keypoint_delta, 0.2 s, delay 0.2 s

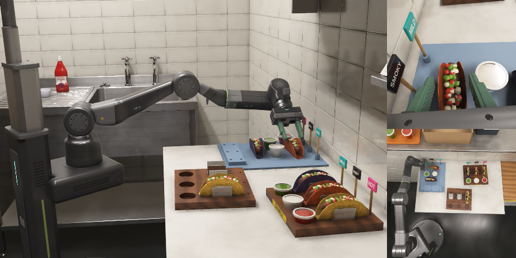R 352 492 1628, 12 62 -77, -99 0 -16, 52. Base. Camera 561, -1 27 96, 100 2 0

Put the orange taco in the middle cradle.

R502513492495499500504499502 B500500500
